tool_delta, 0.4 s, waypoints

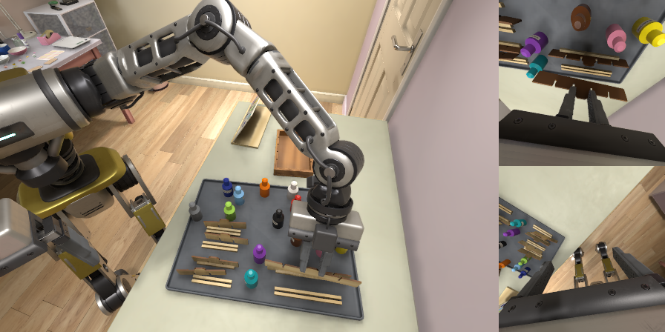R -268 293 69, 0 100 0, -79 0 -62, 110. L 101 446 137, -11 90 -42, 97 0 -24, 23. Base. Camera 560, -3 75 66, 100 4 0

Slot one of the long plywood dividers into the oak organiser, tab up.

R500500500 L549484440511507530477 B500500500
